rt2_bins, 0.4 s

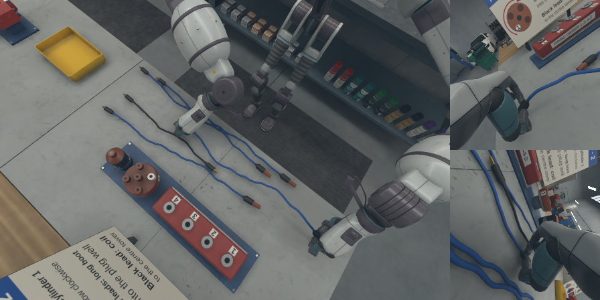R 785 -82 9, 1 -59 -81, 100 2 0, 2, tips 24 42 133, 27 74 135, 9 56 78. L 805 528 52, 0 4 -100, -100 0 0, 4, tips 24 -42 132, 27 -77 135, 9 -56 79. Base. Camera 994 231 719, -31 -16 -94, -64 77 8

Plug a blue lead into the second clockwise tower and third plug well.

0 128 128 128 128 128 126 255 128 128 128 128 128 128 128 128 128 127 106 151 72 128 127 254 129 126 127 128 130 127 128 128 128 128 128 128
